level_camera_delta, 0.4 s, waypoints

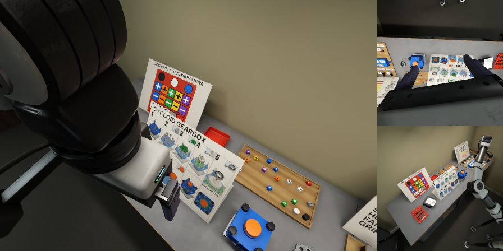R -74 254 96, 0 100 0, -91 0 41, 110. Base. Camera 727, 2 74 67, 100 -2 0

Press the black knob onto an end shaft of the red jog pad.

R500500500500500500500 B601469444
